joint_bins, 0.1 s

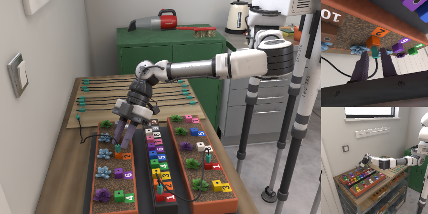R joints -60 97 100 100 126 69 98, 870 184 100, 55 36 -76, -54 84 1, 24. Torso joints 676. Base. Camera 1015 884 609, -32 -81 -48, -93 37 -1

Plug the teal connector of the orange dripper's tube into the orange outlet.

127 131 124 132 121 132 127 55 128 128 128 128
